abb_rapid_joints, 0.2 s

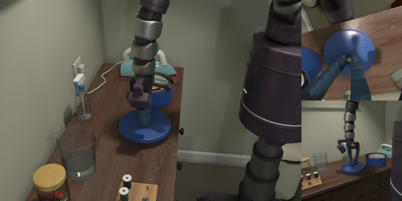R joints -24 21 14 24 -39 7 40, 511 100 57, 1 -2 -100, 7 100 -2, 18. Torso joints 364. Camera 369 1045 778, 10 -83 -55, -99 -12 0
MoveAbsJ [-23.7,21.2,13.7,24.3,-39.2,6.8,40.1], vmax, fine, tool0;
g_MoveTo 17.8;
Set_torso [363.7];

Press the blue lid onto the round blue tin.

MoveAbsJ [-22.0,19.3,14.3,24.8,-39.8,8.3,38.3], vmax, fine, tool0;
g_MoveTo 0.0;
